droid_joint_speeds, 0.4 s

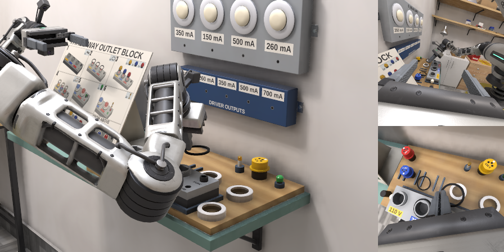R joints 40 49 -38 120 -123 78 17, 475 -174 108, 48 32 -82, 55 -83 0, 3. L joints 21 41 11 109 -54 85 -46, 386 207 293, 8 -99 -7, -100 -8 1, 110. Torso joints 369. Camera -225 -1053 506, 60 74 -30, 78 -63 0

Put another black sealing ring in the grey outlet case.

[-0.37, 0.38, 0.15, 0.49, -0.02, -0.13, 0.26, 1.00, 0.00, 0.00, 0.00, 0.00, 0.00, 0.00, 0.00, 0.00, 0.000]
